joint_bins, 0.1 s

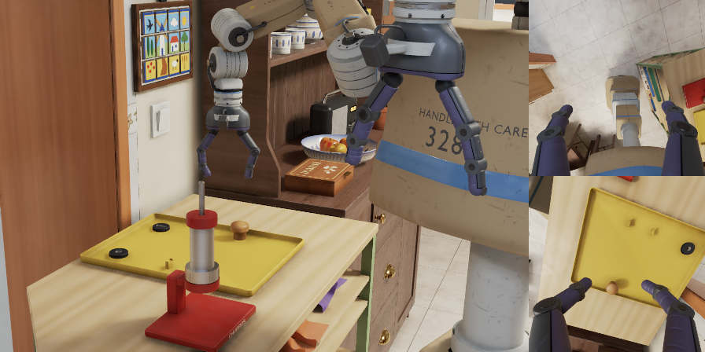R joints 57 137 -87 109 -62 17 120, -3 -635 197, 1 1 -100, 60 -80 0, 73, tips 0 -45 146, 0 44 147. L joints 150 -12 -141 71 -40 74 -89, 403 68 434, 0 0 -100, 0 -100 0, 126, tips 0 75 146, 0 -74 147. Torso joints 638. Base. Camera 1030 451 633, -70 -66 -28, -69 72 2

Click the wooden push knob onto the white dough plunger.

133 124 108 112 140 129 127 148 128 128 128 128 128 128 128 128 128 128 128 128 128 255 128 128 128 128 128 128 128 128 128 128
